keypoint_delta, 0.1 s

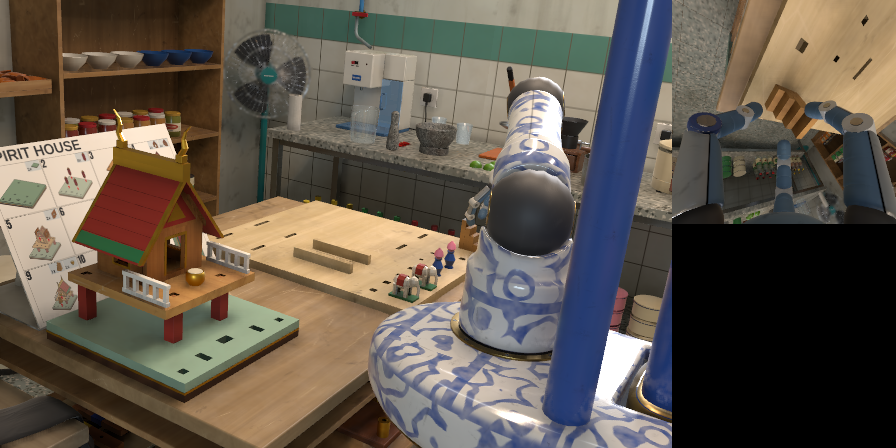R 369 467 1564, -32 92 21, -77 -38 50, 55, tips 0 -36 146, 31 18 147, -31 18 147. Base. Camera 555, 2 30 95, 100 -8 0

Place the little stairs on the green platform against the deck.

R498504501497499502504502498t500500500i500500500m500500500 B500500500
